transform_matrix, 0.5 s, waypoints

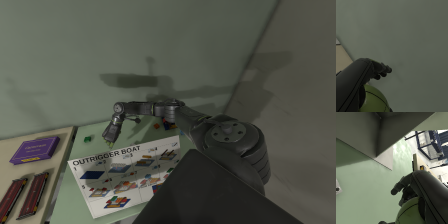R 545 -126 71, 31 18 -93, -49 87 0, 36, tips 15 12 124, 15 82 125, 7 43 74, -10 40 66, -21 39 60. L 576 164 556, 41 -84 -37, -89 -45 4, 96, tips 15 12 123, 21 -106 124, 4 -106 125, -13 -107 122, -28 -104 102. Base. Head -50 46. Camera 77 -61 690, 45 -53 -72, -76 -64 0
right matrix: -0.813 -0.493 0.308 0.545 -0.459 0.870 0.179 -0.126 -0.357 0.004 -0.934 0.071; gripper: 0.036; thumb: 0.015 0.012 0.124; index: 0.015 0.082 0.125; middle: 0.007 0.043 0.074; ring: -0.010 0.040 0.066; little: -0.021 0.039 0.060
left matrix: 0.195 -0.893 0.405 0.576 -0.314 -0.448 -0.837 0.164 0.929 0.036 -0.368 0.556; gripper: 0.096; thumb: 0.015 0.012 0.123; index: 0.021 -0.106 0.124; middle: 0.004 -0.106 0.125; ring: -0.013 -0.107 0.122; little: -0.028 -0.104 0.102
base: 0.000 0.000 0.000
head: -0.870 0.801

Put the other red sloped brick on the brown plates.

right matrix: -0.780 -0.545 0.307 0.545 -0.509 0.838 0.197 -0.125 -0.365 -0.003 -0.931 0.069; ring: -0.010 0.041 0.065
left matrix: 0.194 -0.893 0.405 0.576 -0.314 -0.448 -0.837 0.164 0.930 0.035 -0.367 0.556
